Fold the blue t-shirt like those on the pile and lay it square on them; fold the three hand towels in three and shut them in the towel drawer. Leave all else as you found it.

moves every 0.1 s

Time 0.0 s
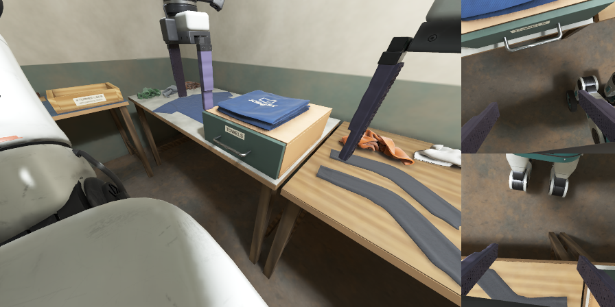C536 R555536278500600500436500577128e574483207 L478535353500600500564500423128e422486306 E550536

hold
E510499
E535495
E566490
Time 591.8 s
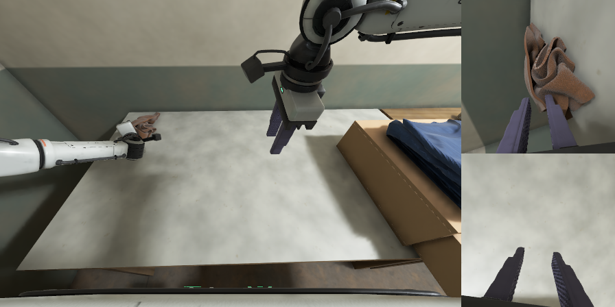C549 R530573318499599517497483598045e600499278 L386617386448534578519594472024e392548281 E500549

L506496491500499500505e498494499
L505497493
L504498495
L502500497
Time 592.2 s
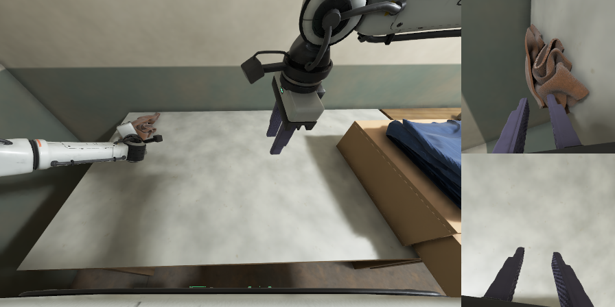C549 R530573318499599517497483598045e600499278 L389616382447534578520594472030e391547280 E500549

hold
hold
hold
L497500499500503500500
L494500499500507500500
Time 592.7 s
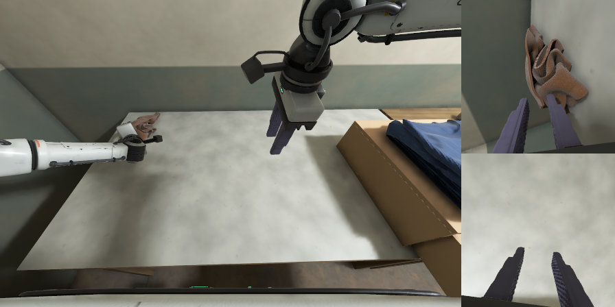C549 R530573318499599517497483598045e600499278 L389616382449534579519594471030e390546279 E500549

L491499498500511500500
L490499497500513500497e477500476
L489499497500514500500e476501472
L488499497500514500500e480499475
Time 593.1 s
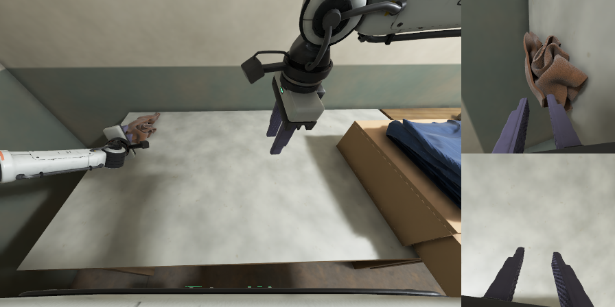C549 R530573318499599517497483598045e600499278 L384615381464534587513594468030e381546270 E500549

L488499497501515500500e483497477
L489499497501514500500e486499479
L491500498500511500500
L493500498500508500500
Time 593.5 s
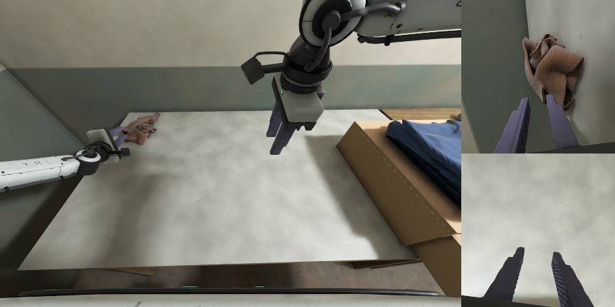C549 R530573318499599517497483598045e600499278 L380616380482534592507594467027e375546261 E500549

hold
L499500500500501500500
hold
hold
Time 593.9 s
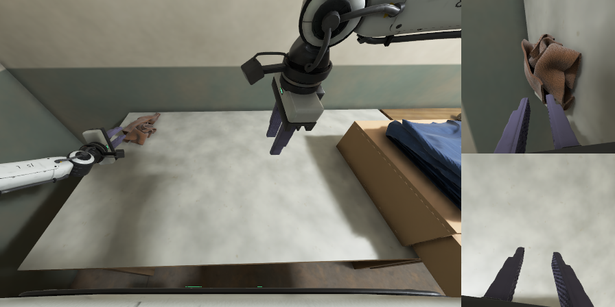C549 R530573318499599517497483598045e600499278 L379616379485534593505594466027e374546260 E500549

L504500500501498500500
L508500500503495501497
L512501500504491501500
L512502500505489501500
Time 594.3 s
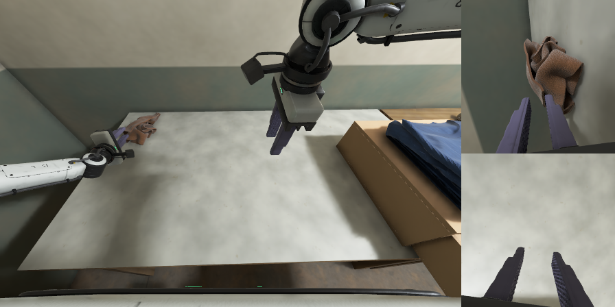C549 R530573318499599517497483598045e600499278 L383616379476530592508596471024e376547263 E500549

L510502500505488502500
L507503501505488502500
L504504504504492501500
L500504507502496501500
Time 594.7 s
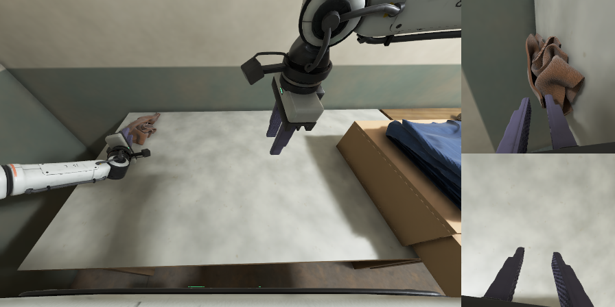C549 R530573318499599517497483598045e600499278 L385617381463523590509597479024e382552270 E500549

L498502509501499500497
L498502509500500500497
hold
L500501501
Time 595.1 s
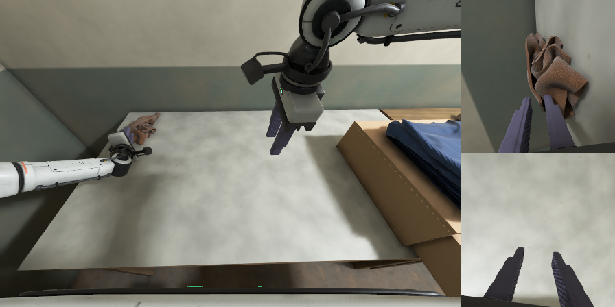C549 R530573318499599517497483598045e600499278 L385618383462523590509597479021e385554272 E500549

L500500500
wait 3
L499500501e502497504
L499500503e502497503
L498499505
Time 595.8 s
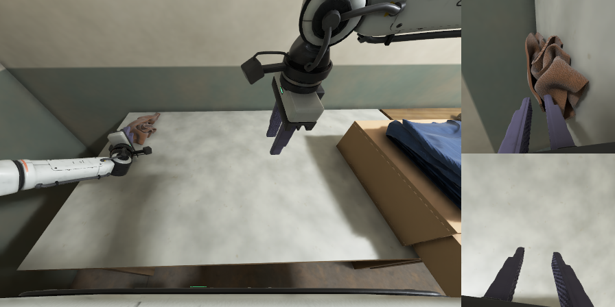C549 R530573318499599517497483598045e600499278 L384618384462522590509597479021e385553273 E500549

L497499505
L497499506
L498499506
L498498506
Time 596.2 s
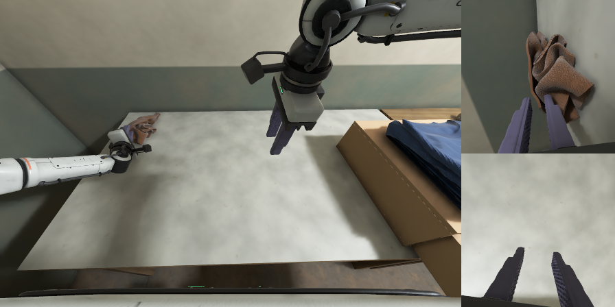C549 R530573318499599517497483598045e600499278 L383618387462523590509597479021e386553274 E500549

L498498506
L499498505
L498499503
hold
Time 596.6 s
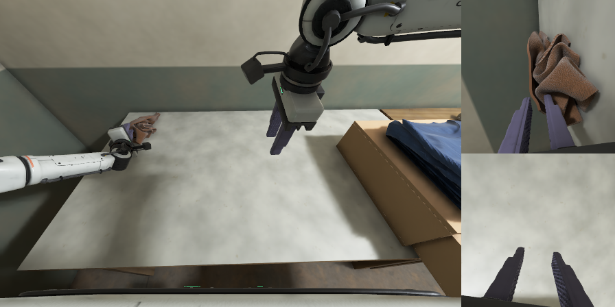C549 R530573318499599517497483598045e600499278 L382617389462523590509597479021e387553275 E500549

L500500500
hold
hold
L501500496499501500500
L503499491498502499503
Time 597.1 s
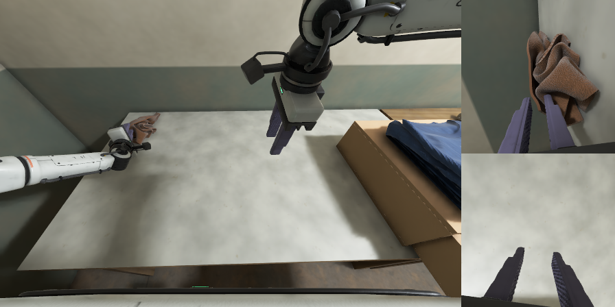C549 R530573318499599517497483598045e600499278 L383617388463523590509597478021e386553274 E500549

L503498488498502499500
L503499487497503499500
L502499491495505499500
L500499496493507498500
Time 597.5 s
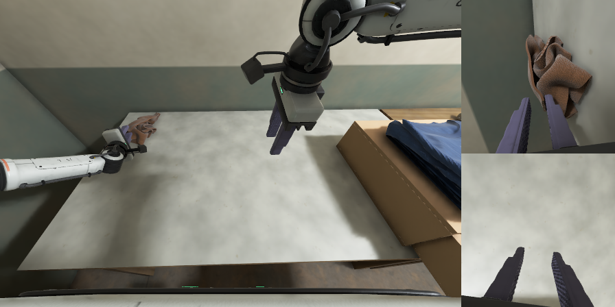C549 R530573318499599517497483598045e600499278 L384616383468529590509596473024e381550269 E500549

L497499498492508498500
L495499499491509498500
L493498500491510498500
L491498499491509498500
